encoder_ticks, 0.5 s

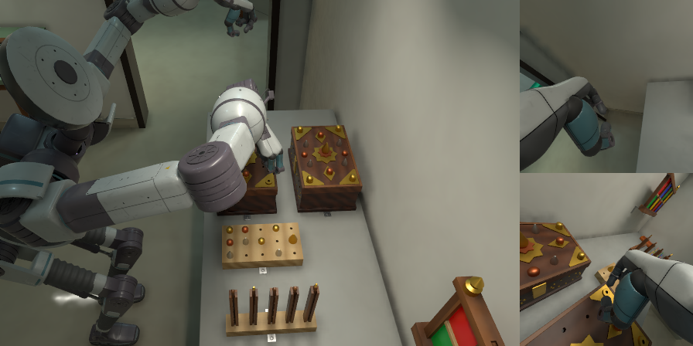R joints 149 10 -108 101 -90 104 -33, 691 68 178, 1 0 -100, 47 -88 0, 13, tips 25 35 133, 26 82 135, 8 54 92. L joints 151 83 -83 112 70 -103 60, 622 557 376, -1 0 -100, -77 -64 1, 10, tips 24 -37 133, 26 -79 135, 9 -54 93. Torso joints 290. Base. Camera 587 -807 1130, 6 66 -74, 100 -6 2
3743,2163,821,3197,1026,3234,1668,13,25,35,133,26,82,135,8,54,92,3766,2991,1104,3321,2847,874,2730,10,24,-37,133,26,-79,135,9,-54,93,290,0,0,2048

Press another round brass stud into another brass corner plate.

3732,2301,762,3286,958,3199,1647,13,25,35,133,26,82,135,8,54,93,3766,2990,1103,3320,2847,873,2730,10,24,-36,133,26,-79,135,9,-54,93,289,0,0,2048
